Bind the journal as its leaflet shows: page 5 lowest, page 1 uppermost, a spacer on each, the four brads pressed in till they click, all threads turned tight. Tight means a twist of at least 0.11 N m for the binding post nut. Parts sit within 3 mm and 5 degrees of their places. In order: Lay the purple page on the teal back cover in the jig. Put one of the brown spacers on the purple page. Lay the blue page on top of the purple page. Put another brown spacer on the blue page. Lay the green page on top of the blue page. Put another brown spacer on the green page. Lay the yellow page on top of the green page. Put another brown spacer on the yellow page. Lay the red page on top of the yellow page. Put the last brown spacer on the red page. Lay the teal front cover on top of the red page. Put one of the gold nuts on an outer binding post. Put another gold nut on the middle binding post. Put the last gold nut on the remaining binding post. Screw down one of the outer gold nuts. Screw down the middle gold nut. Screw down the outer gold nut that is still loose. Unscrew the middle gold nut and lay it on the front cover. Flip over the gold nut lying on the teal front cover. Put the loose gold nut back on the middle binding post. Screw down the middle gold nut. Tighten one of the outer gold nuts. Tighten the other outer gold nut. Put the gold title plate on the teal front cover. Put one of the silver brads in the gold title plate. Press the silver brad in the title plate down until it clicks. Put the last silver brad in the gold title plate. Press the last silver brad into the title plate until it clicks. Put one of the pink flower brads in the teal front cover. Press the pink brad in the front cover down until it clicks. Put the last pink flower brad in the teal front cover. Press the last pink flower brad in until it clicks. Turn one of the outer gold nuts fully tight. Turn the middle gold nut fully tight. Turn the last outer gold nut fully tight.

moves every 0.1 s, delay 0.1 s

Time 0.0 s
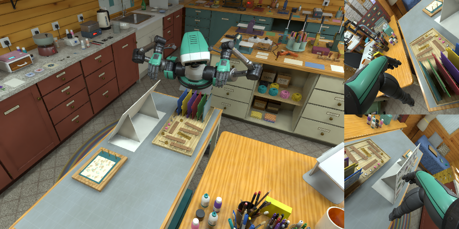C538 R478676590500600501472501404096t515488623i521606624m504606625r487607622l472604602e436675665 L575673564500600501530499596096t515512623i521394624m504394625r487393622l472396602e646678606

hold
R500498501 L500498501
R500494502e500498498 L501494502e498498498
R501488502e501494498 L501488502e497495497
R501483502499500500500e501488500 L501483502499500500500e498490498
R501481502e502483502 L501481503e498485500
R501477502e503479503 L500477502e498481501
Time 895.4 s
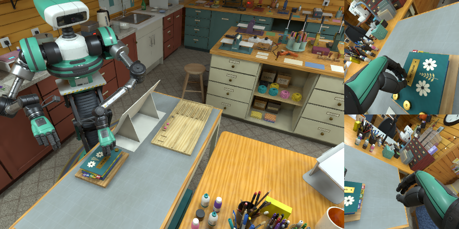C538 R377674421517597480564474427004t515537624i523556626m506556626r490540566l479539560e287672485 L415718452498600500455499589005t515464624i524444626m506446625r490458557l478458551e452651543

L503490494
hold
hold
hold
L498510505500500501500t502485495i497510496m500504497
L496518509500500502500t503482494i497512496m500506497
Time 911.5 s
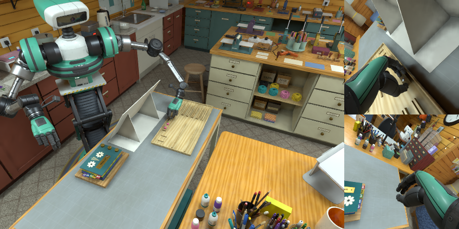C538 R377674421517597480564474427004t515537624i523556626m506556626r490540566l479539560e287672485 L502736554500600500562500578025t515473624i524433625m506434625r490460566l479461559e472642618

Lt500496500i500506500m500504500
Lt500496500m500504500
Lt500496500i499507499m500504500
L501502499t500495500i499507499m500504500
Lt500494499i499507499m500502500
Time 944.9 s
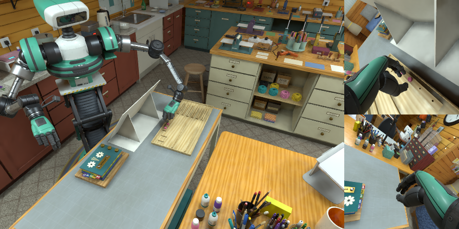C538 R377674421517597480564474427004t515537624i523556626m506556626r490540566l479539560e287672485 L495729534500600500572500570023t515472624i524434625m506434625r490460566l479461559e475641608

L498517500
L499515500
L500513500
L500509500
hold
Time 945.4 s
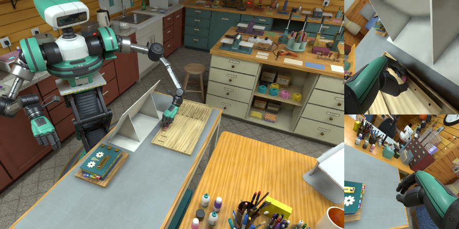C538 R377673421517597480564474427004t515537624i523556626m506556626r490540566l479539560e287673485 L494736534499600500572501570023t515472624i524435625m506434625r490460566l479461559e475644605

L500503500501500499500
hold
Li500499500
L501503501500500500500
hold
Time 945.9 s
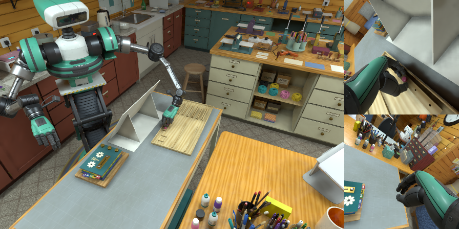C538 R377674421517597480564474427004t515537624i523556626m506556626r490540566l479539560e287673485 L494736534500600500572500570023t515472624i524435625m506434625r490460566l479461559e475644605

hold
L501502502i500498501
Lt500498500i500501500m500502500
Lt500495500i500504500m500505500
L500502501i500505500
Lt500496500i500505500m500505500
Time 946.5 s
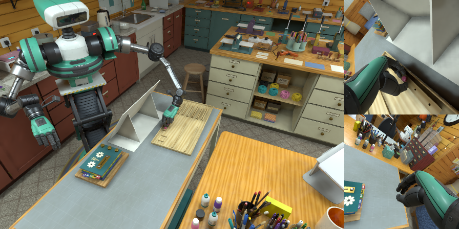C538 R377674421517597480564474427004t515537624i523556626m506556626r490540566l479539560e287673485 L494736534500600500572500570020t515470624i524435625m506436625r490460566l479461559e475644605

Lt500496500i500505500m500505500
Lt500496500i500506500m500505500
Lt500501500i500506500m500505500
Lm500505500
Lt500497499i500503499m500501499
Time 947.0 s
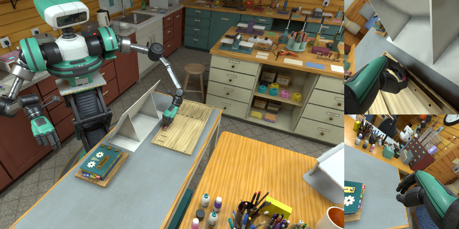C538 R377673421517597480564474427004t515537624i523556626m506556626r490540566l479539560e287673485 L494736534500600500572500570010t515467625i524441626m506443626r490460566l479461559e475644605

Lt501490498i499503499m500501499r500500499
Lt501484496i499505498m500502498r500500497l501500498
Lt502483494i498507497m500506497
Lt502484495i498508497r500500497l501499497
Li498509497m499507497r500500497
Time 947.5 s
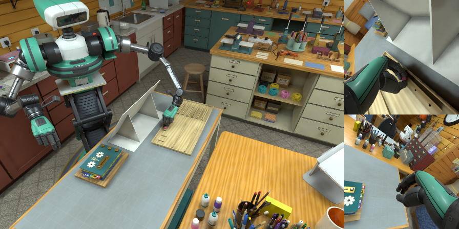C538 R377673421517597480564474427004t515537624i523556626m506556626r490540566l479539560e287673485 L494736534500600500572500570007t515465624i524442626m506444625r490460564l479461558e475644605

Lr500500497l501500497
Lr500500497l500500498
hold
Lm500505498r500499497l500500498
L500497501
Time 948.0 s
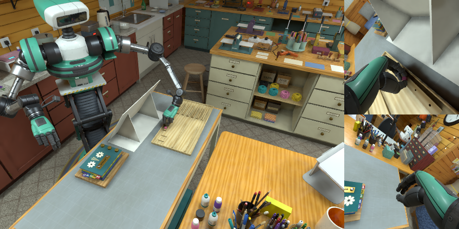C538 R377674421517597480564474427004t515537624i523556626m506556626r490540566l479539560e287673485 L494736534500600500572500570006t515465624i524442626m506446625r490460560l479461554e475644605

L500488501
L500475498r499499498l500499499
L499463495500499499500
L495456487501499497500
L491455477503498495500i498510496r500499499l500499499
